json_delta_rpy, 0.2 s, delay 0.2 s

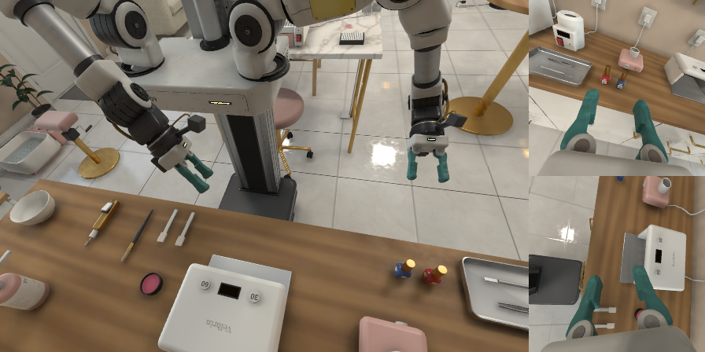R 361 116 1014, 15 55 -82, 87 32 38, 43. L 206 585 920, 93 5 -37, 6 -100 2, 49. Camera 616 365 1408, -56 -25 -79, -25 96 -12

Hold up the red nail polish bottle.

{"right": {"position": {"x": -2.0, "y": 30.5, "z": -30.4}, "rotation": {"roll": -7.7, "pitch": 2.6, "yaw": 0.3}, "grip": 0.47}, "left": {"position": {"x": 28.6, "y": 10.4, "z": -32.0}, "rotation": {"roll": 0.1, "pitch": -0.3, "yaw": -0.7}, "grip": 0.64}}
